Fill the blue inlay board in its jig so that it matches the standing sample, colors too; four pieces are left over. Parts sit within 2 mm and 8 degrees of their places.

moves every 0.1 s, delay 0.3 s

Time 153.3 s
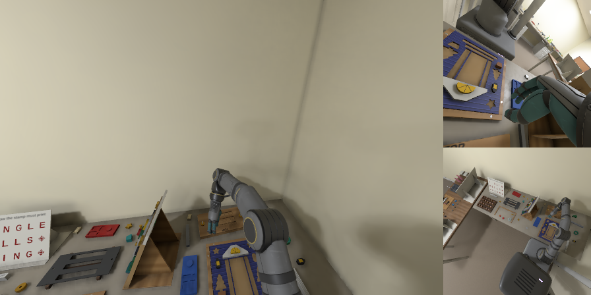C523 R491637363500600500458500409023t513522604i520558606m505557606e527578316

R449500521500541501500
R453500519500538501500
R462500516501531500500
R472500513501523500500
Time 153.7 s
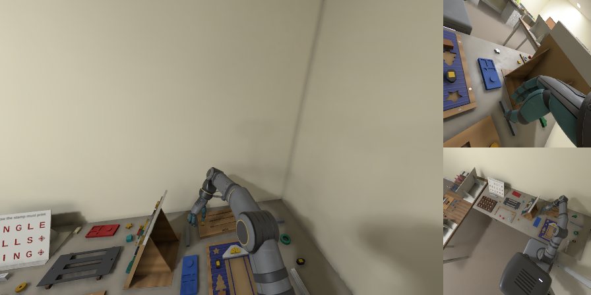C523 R471637371500600500416500445024t513521605i520558606m505558606e522582317

R483500508501515500500
hold
R498500502
R500500501
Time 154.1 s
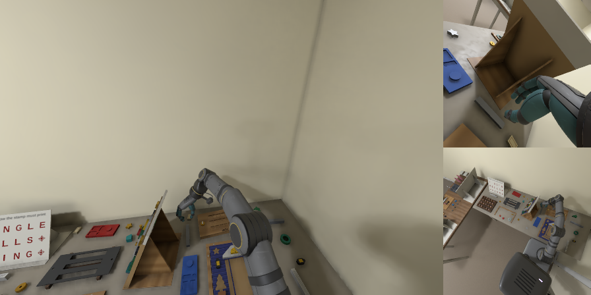C523 R459637376501600500404501473024t513521605i520558606m505558606e518582316

hold
hold
R501502500e497502498
R501508500e497508498
R500517500e498517499
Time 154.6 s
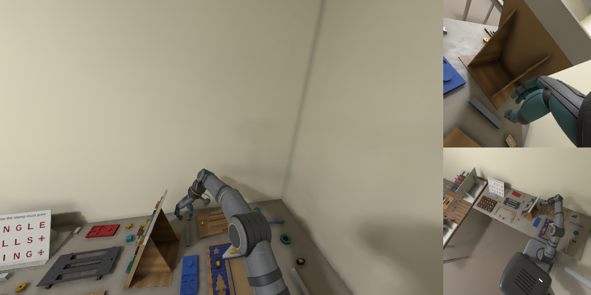C523 R459637376501600500403501476024t513521605i520558606m505558606e518582316

R500523500e500523500
R500524500e500525500
R501517500e500519500
hold
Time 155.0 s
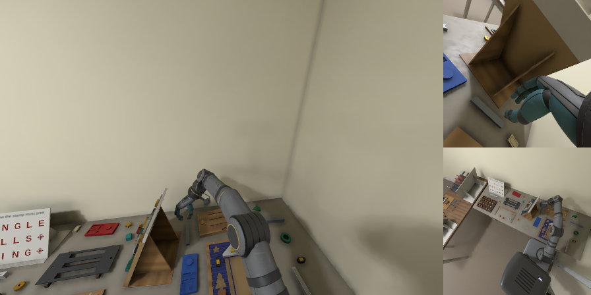C523 R458637376500600500403500476024t513521605i520558606m505558606e517582316

R501502500
hold
hold
hold
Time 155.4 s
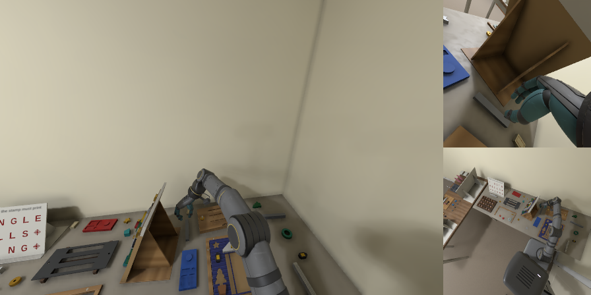C523 R459637376500600500403500476024t513521605i520558606m505558606e517582316

R500503500500500501500
R500508500
R500515500
R501519500
R501515500
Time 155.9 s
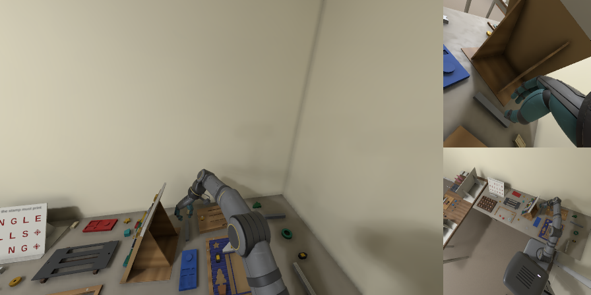C523 R458638376500600500403500476024t513521605i520558606m505558606e517582316

hold
hold
R501500500
hold
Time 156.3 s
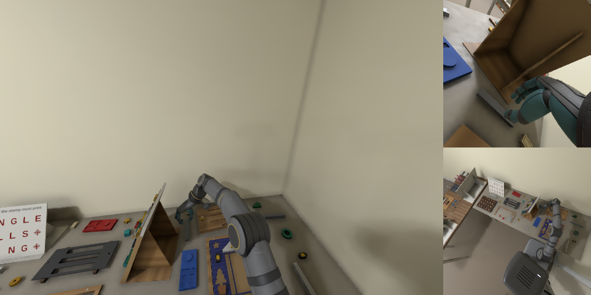C523 R458643376500600500403500476024t513521605i520558606m505558606e517583317

R501501499
R502507496
R503514493
R503520494
R502521497
R501518499
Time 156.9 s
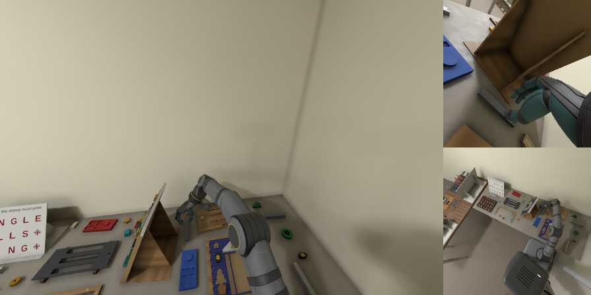C523 R459644376500600500403500476024t513521605i520558606m505558606e518583316

R501514500t500504500i500496500m500496500
R501508500t500506500i500494500m500494500
R500504500i500494500
R500501500t500501499i500498499m500499499
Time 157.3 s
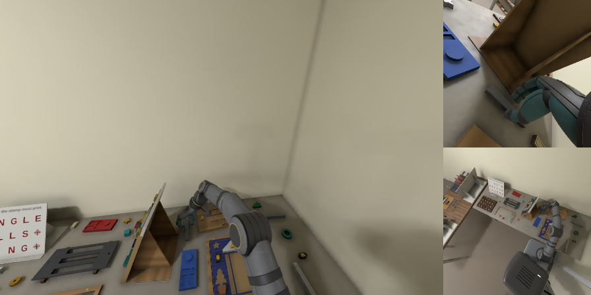C523 R459652374500600500403500476024t513521605i520558606m505557606e518583317

Rt500506499i500496499m500496499
Rt501513496i499493498m500493497
Rt502519493i499490497m500490496
hold
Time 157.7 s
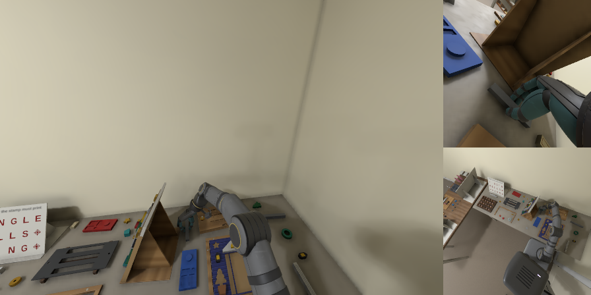C523 R459653374500600500403500476014t513526604i520552605m505553605e518584317

Ri499491497
hold
R501497500t501516494
R501486500
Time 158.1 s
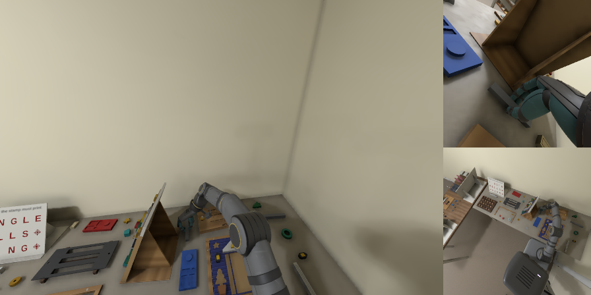C523 R459654374500600500403500476010t513529604i520551605m506551605e518584317

R502473500500501500500
R508463500500504500500t501515495i498492497m499492497
R515462499499508500500
R521471499499511500500t502514495m499493497
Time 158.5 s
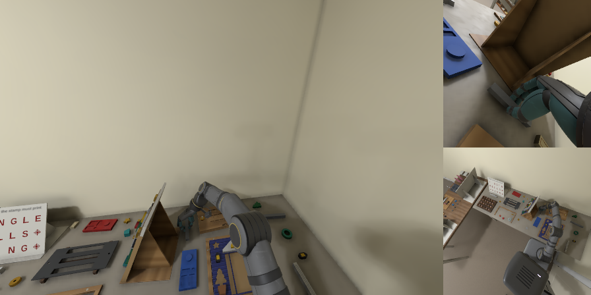C523 R459650374500600500403500476010t513528604i520551605m506551605e519582316

R524482499500513500500
R525490499500514500500
R528493499500516500500
R540496498499522500500
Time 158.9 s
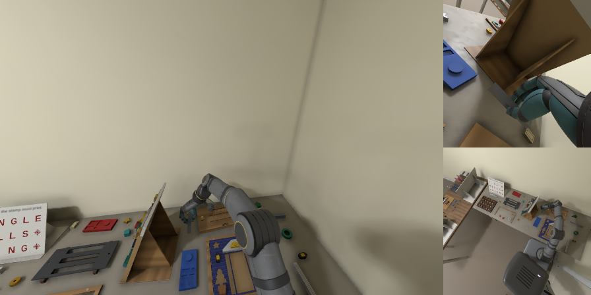C523 R465639374500600500401500487010t513528604i519551605m505551605e522574311

R554498498499530500500
R565499497500536500500
R568499497500538500500
R569500497500538499500
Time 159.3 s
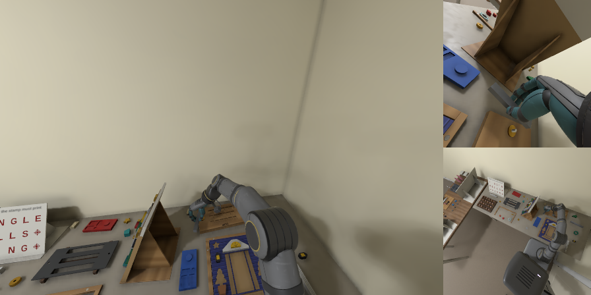C523 R475638374500600500400500507010t513528604i519551605m505550605e526569306

R568500497499538499500
R568500497499538499500
R568500497500538500500
R568500497500538500500
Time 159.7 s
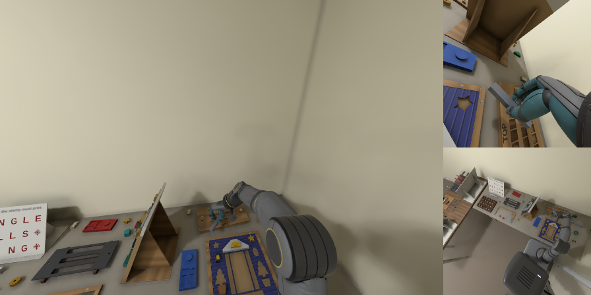C523 R501638373500600500417500555010t513528604i519551605m505550605e534558290

R567500497500538499500
R562500497499535499500
R555500497499531499500
R542500498500524500500
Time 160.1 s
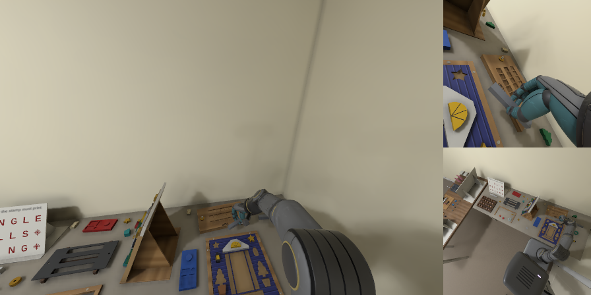C523 R522638372499600500445500584010t513528604i519551605m505550605e535556283

R529499499500517500500
R516500500
hold
R502500501500501499500t500515495
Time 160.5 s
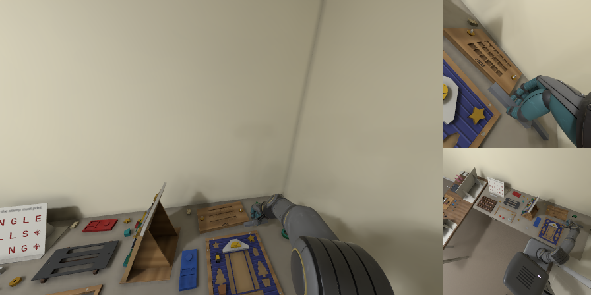C523 R540638371499600500478500598010t513528604i519551605m505550605e536554278

hold
hold
hold
hold
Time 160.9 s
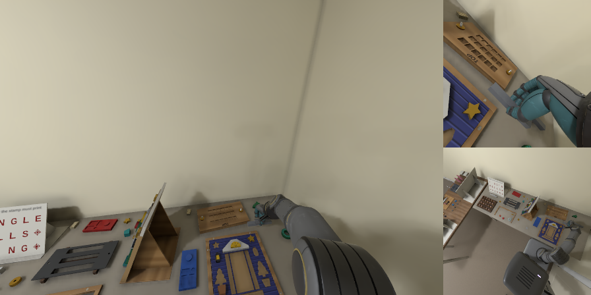C523 R543638371500600500484500599010t513528604i519551605m505551605e537554278

hold
hold
R500501501
hold
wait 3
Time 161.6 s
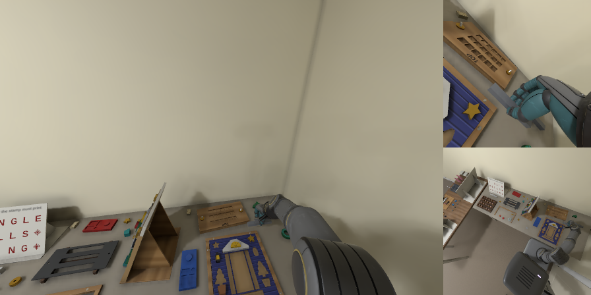C523 R543638371500600500484500599010t512528604i519550605m505551605e537554278

B494503500
B484509500
B472517500
R499498498 B461523500
B453528500
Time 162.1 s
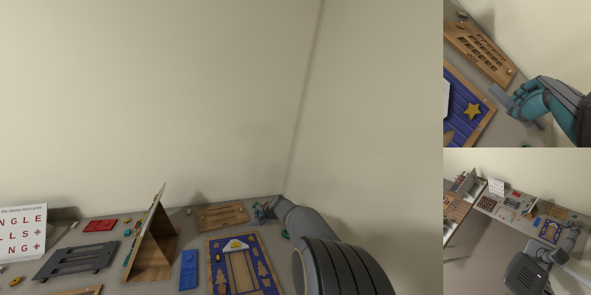C523 R543638371500600500484500599010t512528604i519550605m505551605e536554277

B447532500
B443534500
B442534500
B445532500
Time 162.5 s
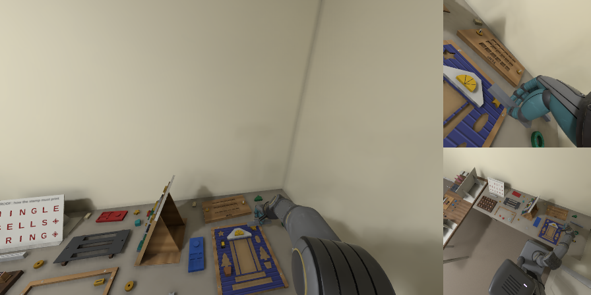C523 R542638371500600500484500599010t512528604i519550605m505551605e535554275

B451530500
B458525500
Rt502515495i500493498 B467520499
B479513499
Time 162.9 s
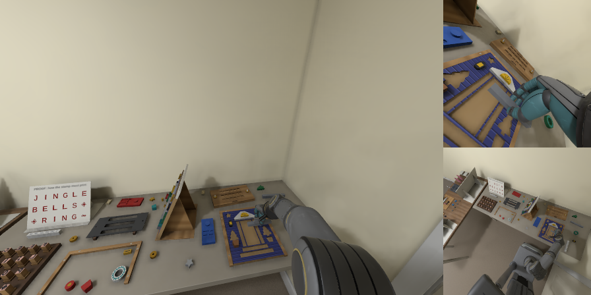C523 R543638371500600500484500599010t512528604i519550605m505551605e537554278

B491506500
hold
hold
Rt502514496
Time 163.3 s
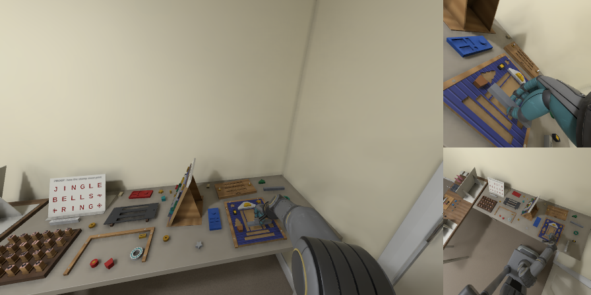C523 R543637371500600500484500599010t513528604i520551605m505551605e537554279

Rt502513496i498494498
hold
hold
R501499502496500501500t501512496m500494498
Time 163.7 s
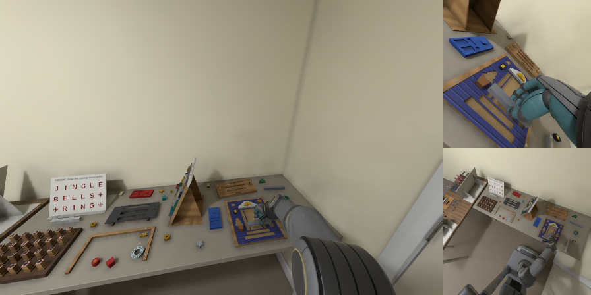C523 R543638371500600500484500599010t513528604i520551605m505551605e537554278

R501500502492500502500
R501507502491500503500
R501515502493500502500i500494498
R501521501
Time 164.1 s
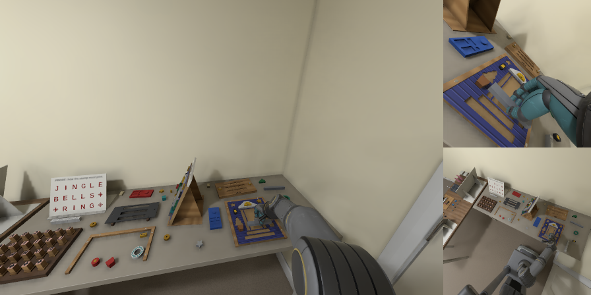C523 R543638371499600498484502599010t513528604i519551605m505551605e537555279

R501523501t501511496m499495497
R501519500t501510497
R500514500i499495499
R500507500t501512496i499494498
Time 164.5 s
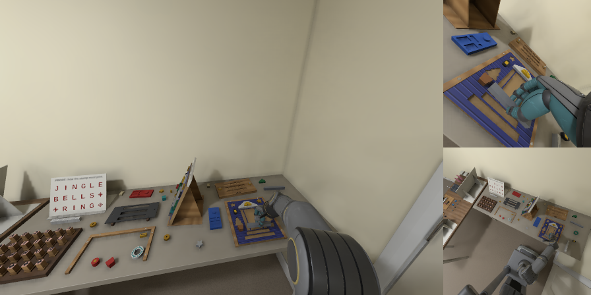C523 R543643371497599490484509598010t513528604i520551605m506551605e537556284

R500503500t501514496m500494498
hold
hold
Rt501513496
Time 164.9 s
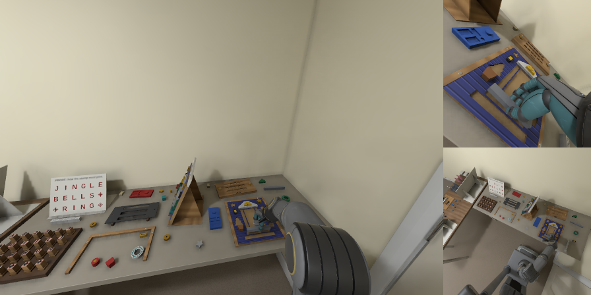C523 R543647371497599490483510598010t513527604i520551605m505550605e538557286

Rt501511496m500494497
R501502501500499500500t501510497i499495498m500495498
R501505500t501509497
R501507500
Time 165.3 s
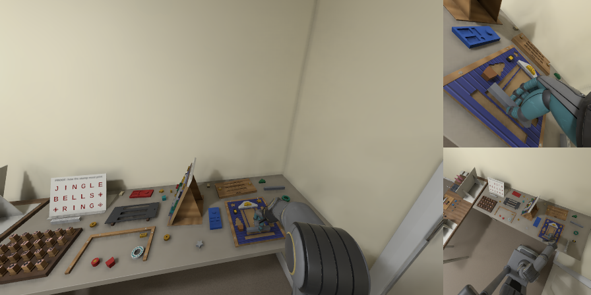C523 R543647371497599490483509598010t513528604i521551605m505551605e538557286

R500506500t501510497m499495498
R501504501t501512496i499494498
R501503501500500499500t501513496m499494497
R501502501500500497500
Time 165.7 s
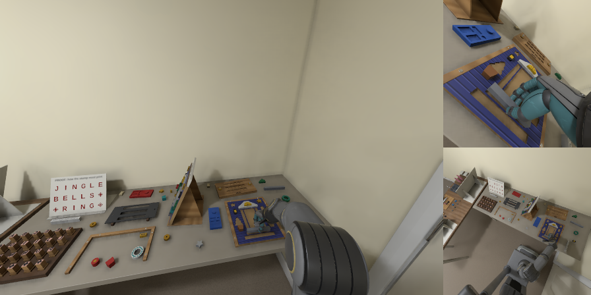C523 R543649371497599490483509598011t513527604i520551605m506551605e538557287

R500501500500500496500
R500501501t501514495i498493498
R499501502501499498500
R499501501504499500500
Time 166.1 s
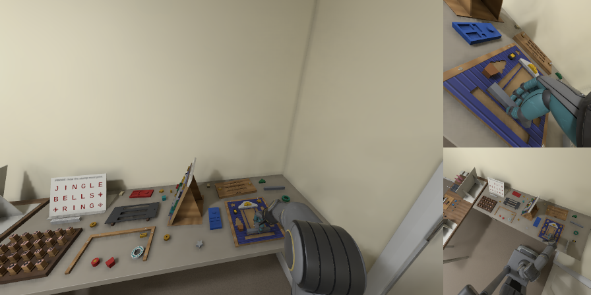C523 R543650371499599490483510598010t513528604i521551605m505551605e538557288

R500501500507500501500
R500502498509500502500
R501502498508500501500
R501501498
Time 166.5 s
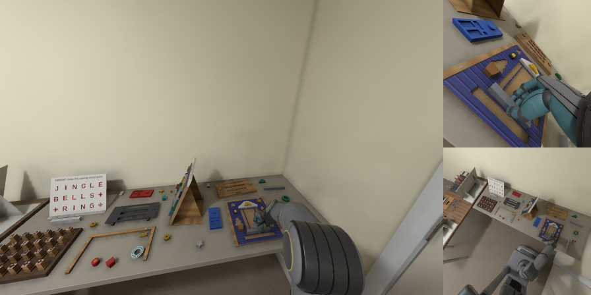C523 R543651372501600493482508598010t513528604i520550605m505551605e538557287

R501500499502500500500
hold
hold
hold
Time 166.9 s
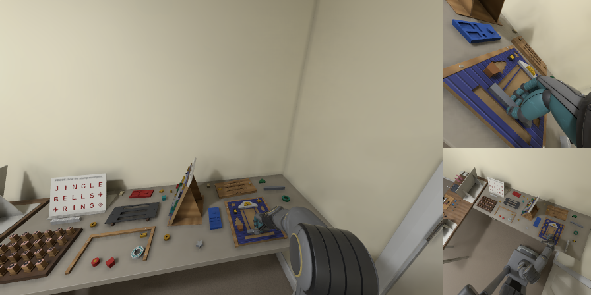C523 R543651371500600501482499598010t513528604i520551605m505551605e539556285

Rt501507498i500496499m500497499
Rt500499500i500499500m500499500
Ri500501500m500501500
Rt500499500i500502500m500502500
Rt500499500i500503500m500503500
Rt500498500i500503500m500503500
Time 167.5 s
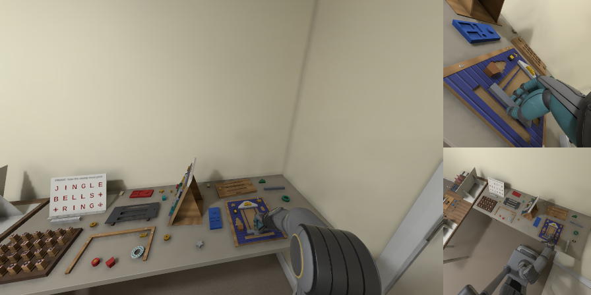C523 R543651371500600501482499598012t513526604i520551606m505551605e539556285

Rt500497500i500503500
Rt500497500m500502500
hold
Ri500501500
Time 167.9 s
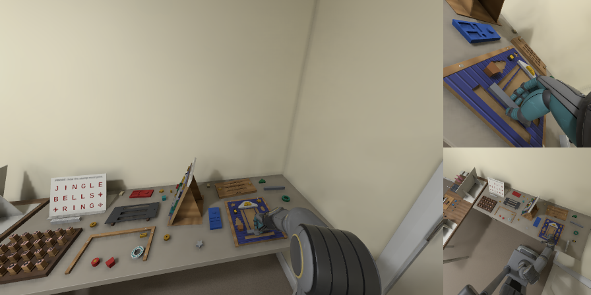C523 R543651371500600501482499598017t513525604i520554606m505554605e539556285

Rm500501500
hold
R500493500
R500480500
R496468499500501500500t500495500i500505500m500505500
R489462495500503500500
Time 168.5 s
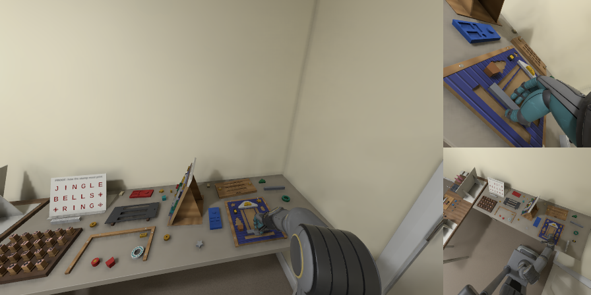C523 R543651371500600501482499598021t513523604i520556606m505556605e539556284

R477468489500506500500
R463481482500510500500
R451492476499513500500
R443498472499515501500
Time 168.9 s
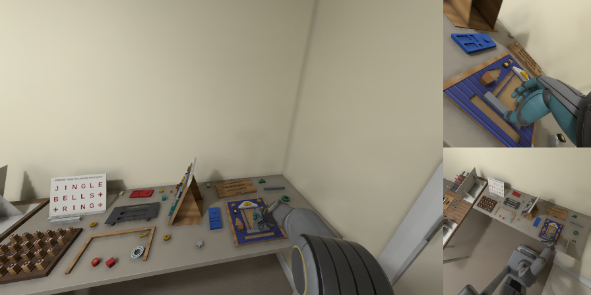C523 R541641370500600501484499599029t513519604i520561606m505561605e537555279

R440499470499516501500
R436500468500517500500
R433500468500518500500
R435500469500517500500
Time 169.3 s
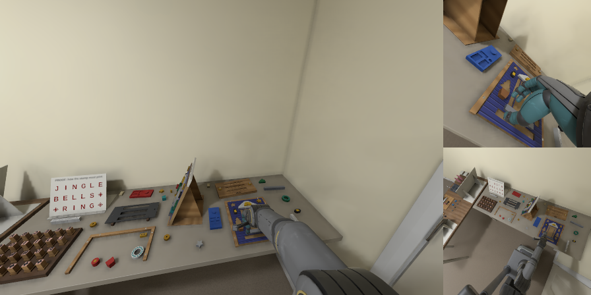C523 R521637360500600500501500600031t513518604i520561606m505561605e533553266

R443499472500516501500
R456499479500512501500
R470500485500509501500
R483500493
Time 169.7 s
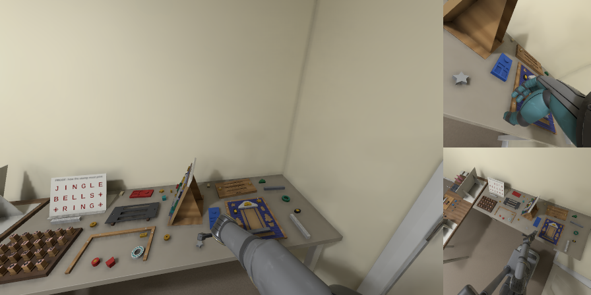C523 R499637349501600500521499598031t513518604i520561606m505561605e529553262

R493500497
hold
hold
hold
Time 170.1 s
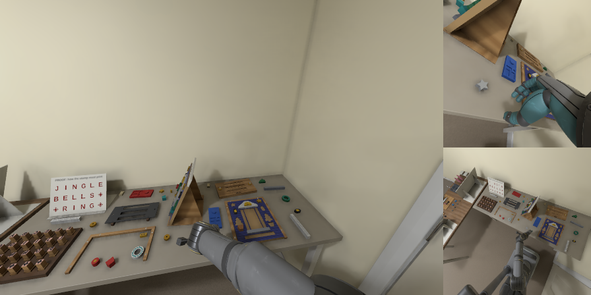C523 R491637345500600501529499596031t513518604i520561606m505561605e529553264

B501502500
B504508500
B509517500
B515526500
B520533500
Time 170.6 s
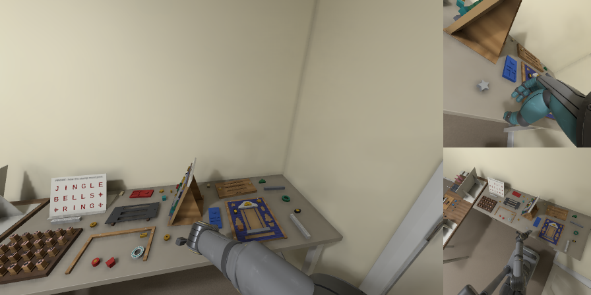C523 R491637345500600501529500596031t513518604i520561606m505561605e529553264

B523540500
B526547500
B530553500
B533558500
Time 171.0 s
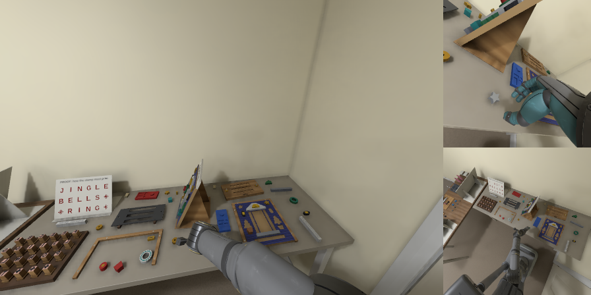C523 R491637345500600501529500596031t513518604i520561606m505561605e528553264

B535561500
B536563500
B536564500
B536564500
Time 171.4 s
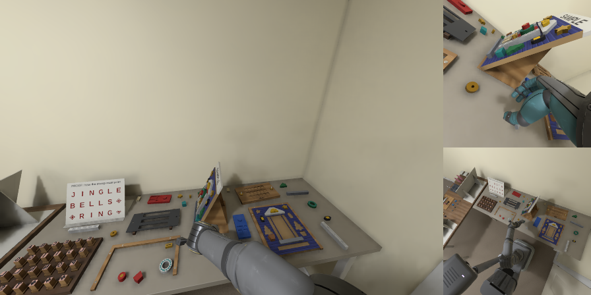C523 R491637345500600500529500596031t513518604i520561606m505561605e529553264

B535562500
B534560500
B532556500
B529551500
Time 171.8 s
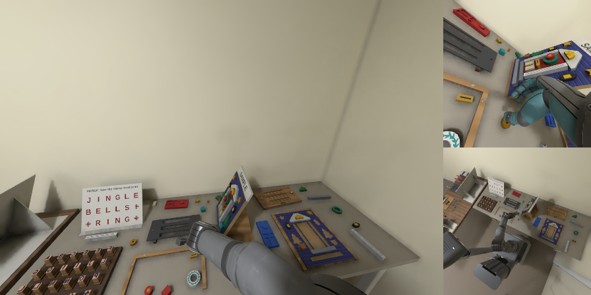C523 R491637345500600500529500596031t513518604i520561606m505561605e529553264

B526545500
B522538500
B518531500
B513523500
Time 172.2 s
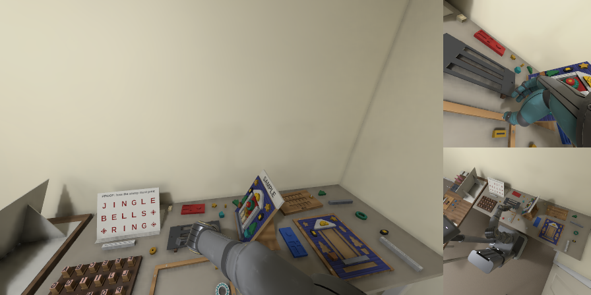C523 R491637345500600500529500596031t513518604i520561606m505561605e531553263

B508514500
hold
hold
hold
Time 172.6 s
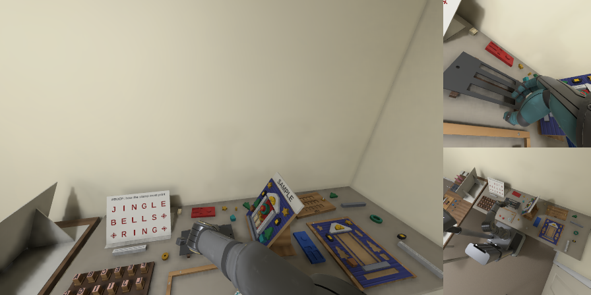C523 R492637345500600500529500596031t513518604i520561606m505561605e529553264

hold
R501500502
R503500509
R506500520
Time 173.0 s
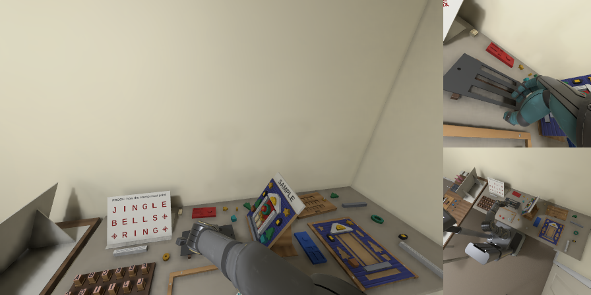C523 R491637345500600500529500596031t513518604i520561606m505561605e529553264

R510500537
R515500552
R519500567
R522500577
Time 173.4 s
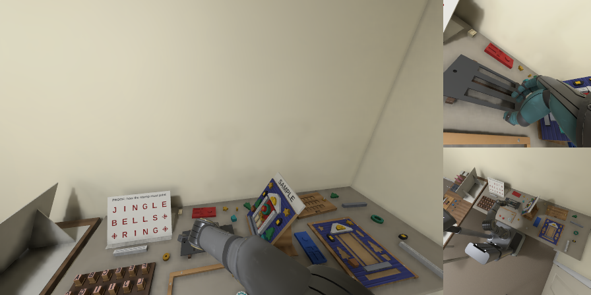C523 R492637349500600500529500596031t513518604i520561606m505561605e529553266

R523500583
R523501583
R520502568
R515503551
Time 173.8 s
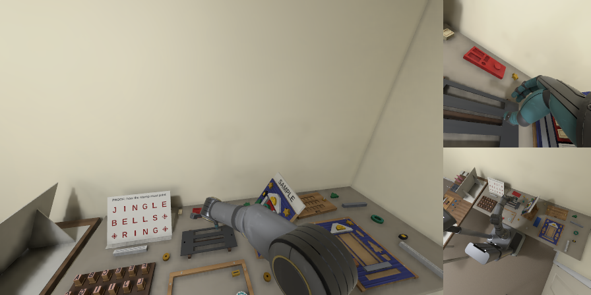C523 R499637375500600499529501596031t513518604i520561606m505561605e533558289

R511503537
R509505532
R508512529
R506517526
